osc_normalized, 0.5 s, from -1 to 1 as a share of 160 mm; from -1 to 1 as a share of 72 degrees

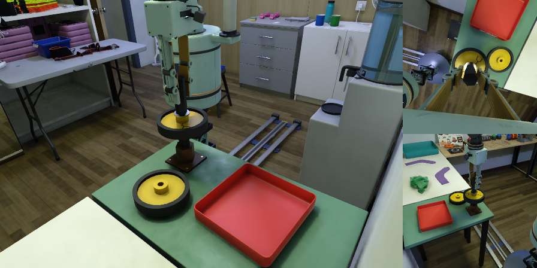R 456 354 248, 0 0 -100, 99 15 0, 46. Camera 979 869 553, -65 -55 -53, -62 78 -5

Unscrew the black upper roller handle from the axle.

[0.006, -0.002, 0.000, 0.000, 0.000, -0.189, 0.47]
